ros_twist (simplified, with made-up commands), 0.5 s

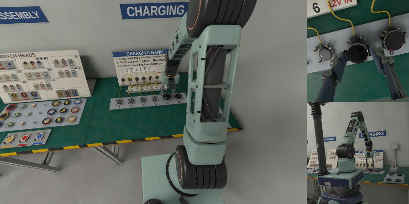R 496 -26 60, 0 0 -100, 3 -100 0, 56. Base. Camera -6 127 651, 60 -7 -79, -11 -99 0

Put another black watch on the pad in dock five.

twist: {linear: {x: 0.005, y: 0.001, z: -0.002}, angular: {x: 0.00, y: 0.00, z: -0.03}}
gripper: {position: 0.047}
cmd_vel: {linear: {x: 0.000, y: 0.000}, angular: {z: 0.000}}
